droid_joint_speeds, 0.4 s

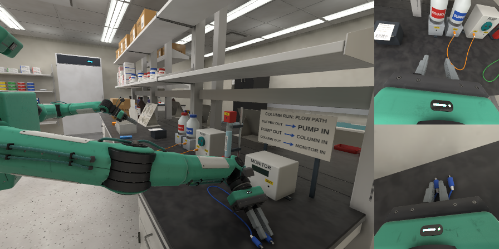R joints 81 30 -99 42 -136 96 114, 755 -548 915, -11 -81 -57, -99 13 0, 12. L joints 61 82 -56 124 -127 49 44, 607 398 1093, 84 -12 -53, -15 -99 0, 43. Torso joints 629. Base. Camera 358 -808 1293, 47 86 -18, 88 -48 2

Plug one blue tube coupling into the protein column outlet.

[0.14, 0.07, 0.00, 0.38, -0.02, 0.17, 0.00, 1.00, 0.00, 0.01, 0.00, 0.01, 0.00, -0.01, 0.00, 0.61, 0.000, 0.000, 0.000, 0.000]
